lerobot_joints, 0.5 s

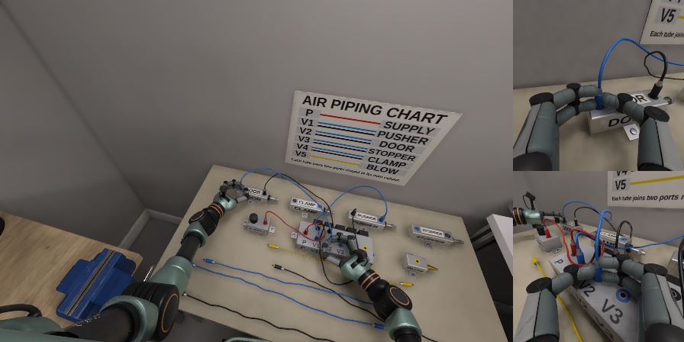R joints -17 14 83 118 -37 -25, 475 -204 57, 81 56 -19, 57 -82 0, 3, tips 0 -12 129, 12 8 130, -12 10 132. L joints 17 -2 48 116 -27 -36, 671 123 57, 89 -42 -19, -43 -90 0, 3, tips 0 11 131, 12 -8 131, -12 -10 133. Torso joints 810. Base. Camera 127 8 770, 66 7 -75, 10 -100 0
{"right_j1.pos": -16.8, "right_j2.pos": 14.4, "right_j3.pos": 83.0, "right_j4.pos": 118.4, "right_j5.pos": -37.0, "right_j6.pos": -24.9, "right_grip.pos": 3, "right_thumb_x.pos": 0.0, "right_thumb_y.pos": -11.7, "right_thumb_z.pos": 129.2, "right_index_x.pos": 11.5, "right_index_y.pos": 7.5, "right_index_z.pos": 129.6, "right_middle_x.pos": -11.5, "right_middle_y.pos": 10.2, "right_middle_z.pos": 131.6, "left_j1.pos": 16.8, "left_j2.pos": -1.7, "left_j3.pos": 48.0, "left_j4.pos": 115.9, "left_j5.pos": -27.0, "left_j6.pos": -35.5, "left_grip.pos": 3, "left_thumb_x.pos": 0.0, "left_thumb_y.pos": 11.5, "left_thumb_z.pos": 130.7, "left_index_x.pos": 11.5, "left_index_y.pos": -8.2, "left_index_z.pos": 131.0, "left_middle_x.pos": -11.5, "left_middle_y.pos": -9.9, "left_middle_z.pos": 132.7, "t1.pos": 810.4, "forward.pos": 0.0, "left.pos": 0.0, "turn_left.pos": 0.0}

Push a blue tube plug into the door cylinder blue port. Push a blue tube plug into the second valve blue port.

{"right_j1.pos": -16.7, "right_j2.pos": 14.2, "right_j3.pos": 81.9, "right_j4.pos": 118.3, "right_j5.pos": -37.1, "right_j6.pos": -25.2, "right_grip.pos": 19, "right_thumb_x.pos": 0.0, "right_thumb_y.pos": -21.9, "right_thumb_z.pos": 130.7, "right_index_x.pos": 11.5, "right_index_y.pos": 20.8, "right_index_z.pos": 130.5, "right_middle_x.pos": -11.5, "right_middle_y.pos": 20.7, "right_middle_z.pos": 130.2, "left_j1.pos": 16.7, "left_j2.pos": -1.8, "left_j3.pos": 47.3, "left_j4.pos": 115.6, "left_j5.pos": -26.8, "left_j6.pos": -35.4, "left_grip.pos": 19, "left_thumb_x.pos": 0.0, "left_thumb_y.pos": 21.5, "left_thumb_z.pos": 130.1, "left_index_x.pos": 11.5, "left_index_y.pos": -21.1, "left_index_z.pos": 130.8, "left_middle_x.pos": -11.5, "left_middle_y.pos": -20.7, "left_middle_z.pos": 130.6, "t1.pos": 809.4, "forward.pos": 0.0, "left.pos": 0.0, "turn_left.pos": 0.0}
